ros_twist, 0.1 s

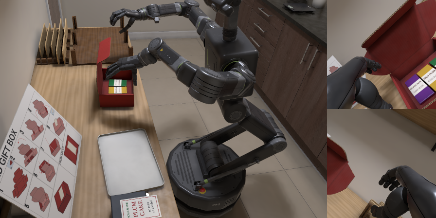R 546 -286 218, 70 30 -64, 59 25 77, 50, tips 15 14 124, 21 79 125, 4 80 126, -13 80 121, -28 82 109. L 537 109 158, 26 -3 -97, -95 17 -26, 96, tips 15 12 123, 21 -105 124, 4 -107 125, -13 -107 121, -28 -104 102. Base. Camera 559 1152 853, -16 -76 -63, -99 14 7

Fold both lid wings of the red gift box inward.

right_twist: {linear: {x: -0.002, y: 0.005, z: 0.002}, angular: {x: 0.00, y: 0.00, z: 0.00}}
right_gripper: {position: 0.050}
right_thumb: {thumb_x: 0.000, thumb_y: 0.000, thumb_z: 0.000}
right_index: {index_x: 0.000, index_y: 0.000, index_z: 0.000}
right_middle: {middle_x: 0.000, middle_y: 0.000, middle_z: 0.000}
right_ring: {ring_x: 0.000, ring_y: 0.000, ring_z: 0.000}
right_little: {little_x: 0.000, little_y: 0.000, little_z: 0.000}
left_twist: {linear: {x: -0.001, y: 0.011, z: 0.009}, angular: {x: -0.03, y: -0.06, z: -0.02}}
left_gripper: {position: 0.096}
left_thumb: {thumb_x: 0.000, thumb_y: 0.000, thumb_z: 0.000}
left_index: {index_x: 0.000, index_y: 0.000, index_z: 0.000}
left_middle: {middle_x: 0.000, middle_y: 0.000, middle_z: 0.000}
left_ring: {ring_x: 0.000, ring_y: 0.000, ring_z: 0.000}
left_little: {little_x: 0.000, little_y: 0.000, little_z: 0.000}
cmd_vel: {linear: {x: 0.000, y: 0.000}, angular: {z: 0.00}}
